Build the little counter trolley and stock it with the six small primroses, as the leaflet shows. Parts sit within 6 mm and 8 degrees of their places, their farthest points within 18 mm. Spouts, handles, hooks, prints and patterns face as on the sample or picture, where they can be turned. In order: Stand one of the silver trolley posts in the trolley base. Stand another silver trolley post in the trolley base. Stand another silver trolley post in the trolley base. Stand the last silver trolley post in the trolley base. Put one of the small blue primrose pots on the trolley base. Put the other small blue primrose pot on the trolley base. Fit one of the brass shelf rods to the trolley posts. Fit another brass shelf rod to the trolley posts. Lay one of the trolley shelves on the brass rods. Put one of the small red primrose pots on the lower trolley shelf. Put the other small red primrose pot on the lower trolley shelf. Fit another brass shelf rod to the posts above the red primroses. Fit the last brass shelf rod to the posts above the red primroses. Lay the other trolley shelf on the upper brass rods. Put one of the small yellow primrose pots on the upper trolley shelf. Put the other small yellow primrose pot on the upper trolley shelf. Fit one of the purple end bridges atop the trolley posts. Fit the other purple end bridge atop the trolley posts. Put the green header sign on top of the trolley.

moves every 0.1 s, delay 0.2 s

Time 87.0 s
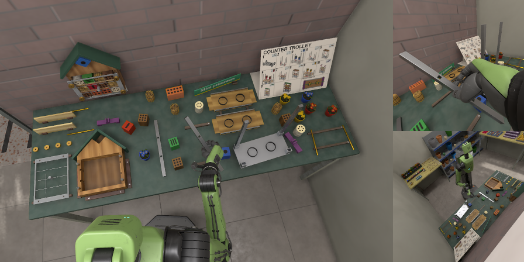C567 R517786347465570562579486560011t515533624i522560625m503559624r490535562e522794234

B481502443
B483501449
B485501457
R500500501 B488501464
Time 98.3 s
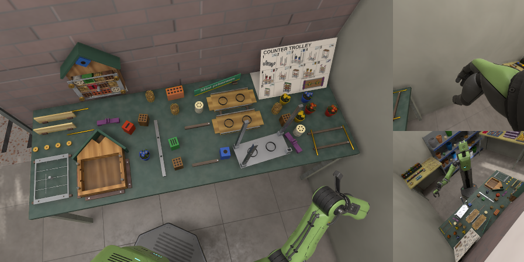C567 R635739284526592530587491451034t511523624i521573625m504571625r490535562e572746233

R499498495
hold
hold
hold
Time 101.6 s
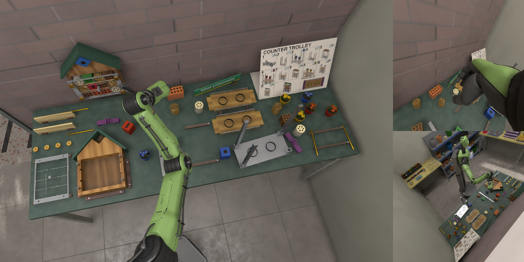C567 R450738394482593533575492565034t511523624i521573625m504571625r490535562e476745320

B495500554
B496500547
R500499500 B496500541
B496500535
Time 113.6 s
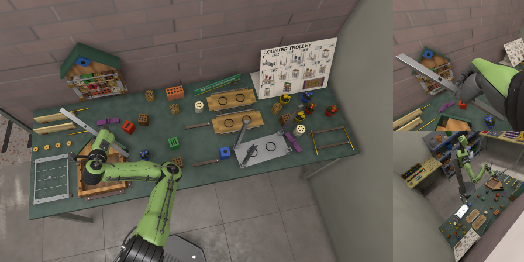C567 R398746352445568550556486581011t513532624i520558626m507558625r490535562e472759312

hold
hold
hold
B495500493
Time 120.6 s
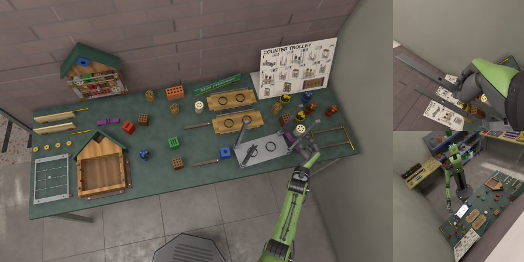C567 R620778358476498597597499524011t513532624i520558626m507558625r490535562e575777241

hold
hold
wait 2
R500502500
R500505500
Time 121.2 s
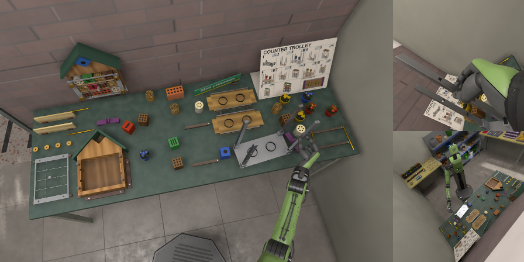C567 R620778358476498597597499524011t513532624i520558626m507558625r490535562e575777241

R500507501
R500507501
R500507501501500500500
R500506501
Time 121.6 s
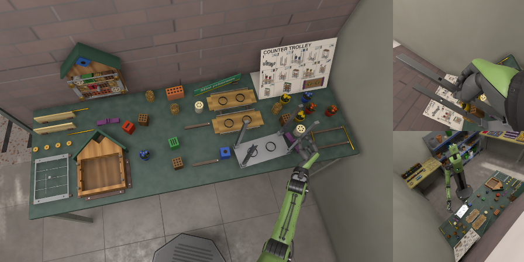C567 R620780358476498597597499524011t513532624i520558626m507558625r490535562e575777242

R500505500
R500504500
R500505500
R499504500
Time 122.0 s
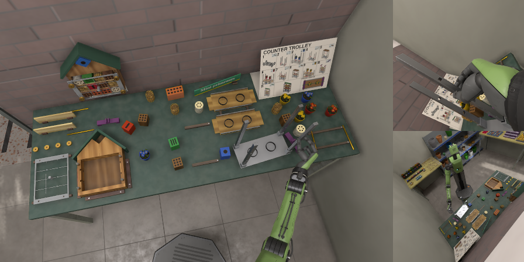C567 R620783359476497597597499524011t513532624i520558626m507558625r490535562e574776243

R499504500500500500500
R500505500
R500508500
R500510500
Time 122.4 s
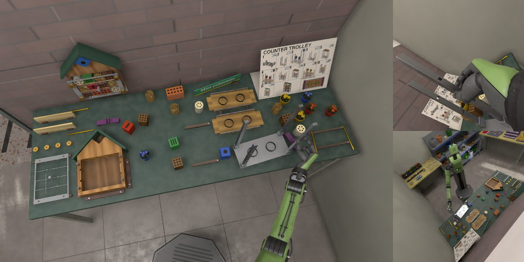C567 R620784359476497597597499524011t513532624i520558626m507558625r490535562e574776244

R500513500
R500515500
R500516500
R500516500
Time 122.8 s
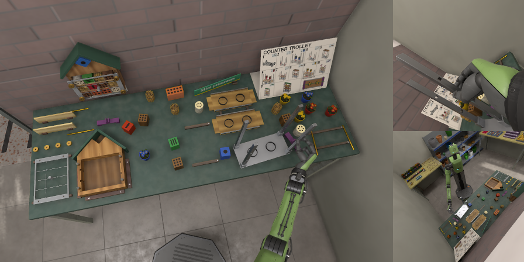C567 R620787359476496597597498524011t514532624i520558626m507558625r490535562e573776245

R499516500
R499516500
R500515500
R500513499
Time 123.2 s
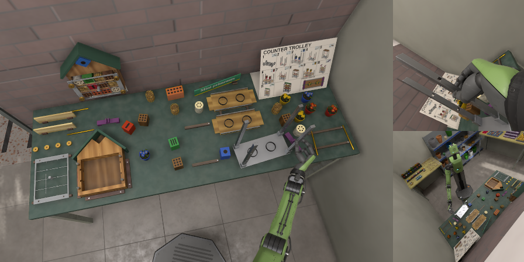C567 R620790359475496597597498524011t514532624i520558626m507558625r490535562e573775247

R500511499
R500508500
hold
R500507500
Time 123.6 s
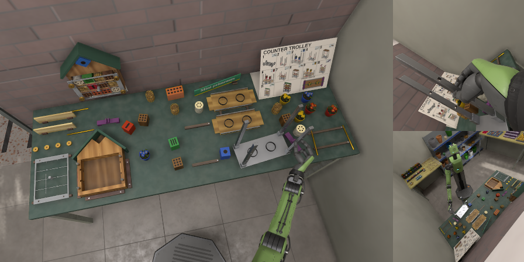C567 R620793359476496597597498524011t515532624i520558626m507558625r490535562e573774248

R501504500
R501501500
R501500500
hold
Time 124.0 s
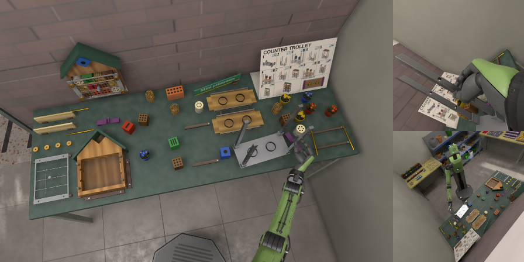C567 R620793359476496597597498524011t514532624i520558626m507558625r490535562e573775248

hold
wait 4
Rt497497499i499508500m501508499
Rt495480499m502508499
Ri498508500m502508499
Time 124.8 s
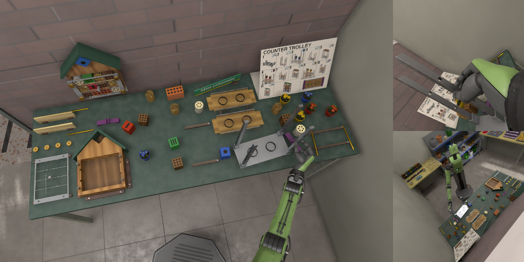C567 R620792359476497597597499524013t514531624i520559626m507559625r490535562e573775247

Rt497484499i499509500m501510500
Rt499500500i501507500m498507501
R499499500t501507501i501504500m497503501
Rt501508501i501501500
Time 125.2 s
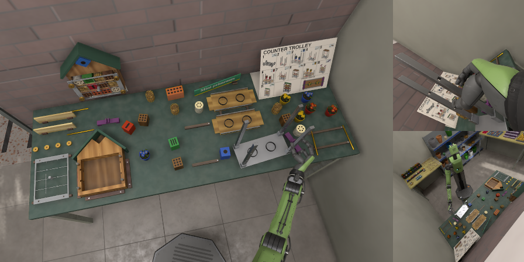C567 R620793359476497597597499524043t509513623i520570625m507572624r490535562e573775247

Ri501500500m498499501
hold
Rt500501500
hold
hold
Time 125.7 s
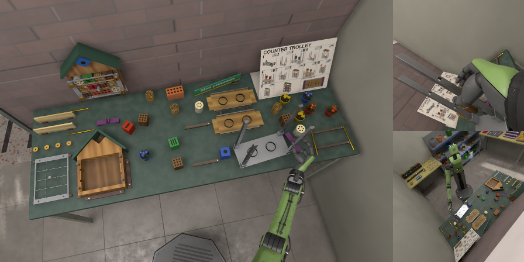C567 R620793359476497597597499524035t510521624i521571626m504572626r490535562e573775247

R502500495
R504499490
R506500482500499500500
R505501478500499500500
R498505477497498499500
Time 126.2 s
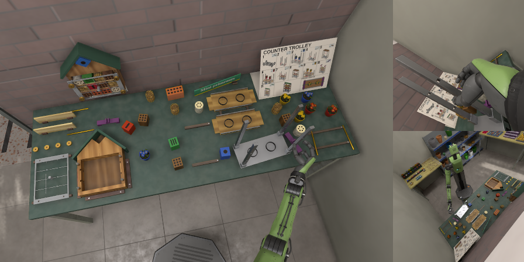C567 R622792355475497597597499525035t510521624i521571626m504571626r490535562e574777242

R487509479493498497500
R472514486488498496500
R461516492485499496500
R455516494484499496500
